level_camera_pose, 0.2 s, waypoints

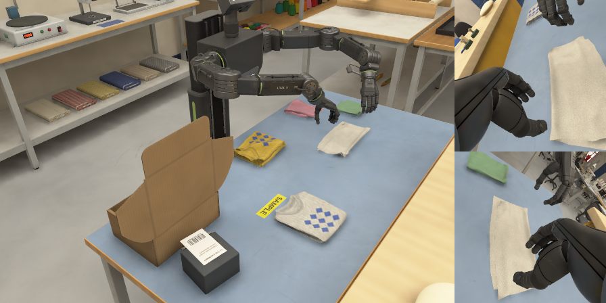R 352 767 1379, 0 100 0, 95 0 31, 40, tips 13 13 104, 18 66 105, 3 65 105, -10 66 103, -23 68 92. L 532 767 1473, 0 100 -1, 14 1 99, 40, tips 13 -13 105, 17 -65 105, 3 -66 105, -10 -66 102, -23 -68 92. Base. Camera 882, -2 55 84, 100 4 0
R588692595500600500595500531040t500500500i500500500m500500500r500500500l500500500 L633692618500600499514501599040t500500500i500500500m500500500r500500500l500500500 B500500500

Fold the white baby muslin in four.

R593694601500600500585500553044t500498500i500502500m500502500r500502500l501502500 L629694611500600501538500593044t500503500i500498500m500498500r500498500l500498500 B501501500
